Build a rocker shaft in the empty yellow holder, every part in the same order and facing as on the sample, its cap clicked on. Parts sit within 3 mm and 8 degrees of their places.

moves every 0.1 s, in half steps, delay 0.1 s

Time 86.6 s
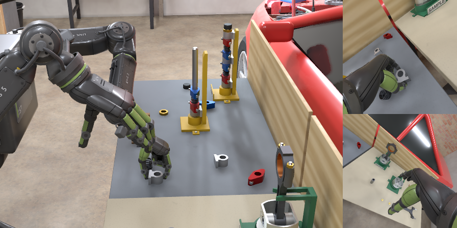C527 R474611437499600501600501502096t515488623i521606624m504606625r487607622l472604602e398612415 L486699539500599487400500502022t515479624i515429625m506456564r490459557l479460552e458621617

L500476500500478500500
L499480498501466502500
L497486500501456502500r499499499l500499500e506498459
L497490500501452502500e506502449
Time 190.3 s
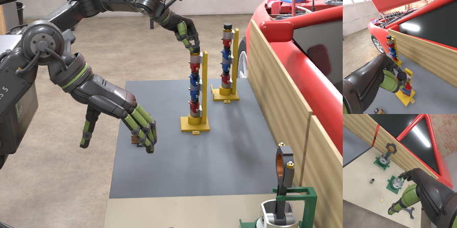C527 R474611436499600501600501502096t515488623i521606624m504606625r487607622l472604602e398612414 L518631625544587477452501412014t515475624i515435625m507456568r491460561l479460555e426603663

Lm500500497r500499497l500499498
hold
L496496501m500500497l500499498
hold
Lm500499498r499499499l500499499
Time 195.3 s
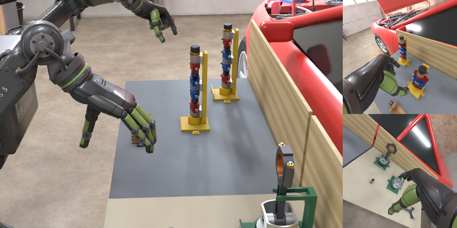C527 R474611436499600501600501502096t515488623i521606624m504606625r487607622l472604602e398612414 L497623632544587477452501412047t515496624i515411626m506457574r490460566l479461560e410605672

done
